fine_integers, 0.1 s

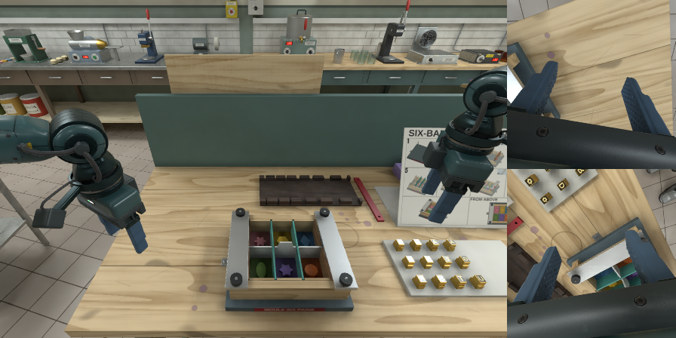R 456 -339 272, 0 0 -100, -93 37 0, 70. L 414 235 225, 0 0 -100, 51 86 0, 70. Base. Head 0 36. Camera 117 0 594, 81 0 -59, 0 -100 0
45563,-33861,27221,-17659,25977,-3,7006,41373,23528,22528,-8315,-30292,16,6995,0,0,0,-17,6279

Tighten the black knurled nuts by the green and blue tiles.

done
